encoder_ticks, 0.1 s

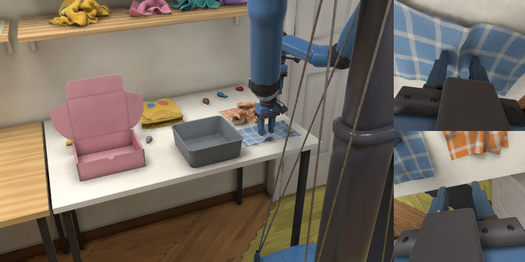R joints -11 18 77 0 -95 -77, 535 -126 911, 0 0 -100, 100 -3 0, 42. L joints -35 10 67 -1 -76 37, 406 -10 794, 1 1 -100, 4 -100 -1, 39. Torso joints 817. Base. Camera -831 763 1584, 82 -31 -48, -37 -93 -3
1922,2248,2922,2048,972,1173,42,1651,2157,2805,2042,1183,2470,39,817,0,0,2048

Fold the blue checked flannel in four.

1922,2249,2920,2048,972,1172,42,1650,2159,2794,2041,1190,2471,36,817,0,0,2048
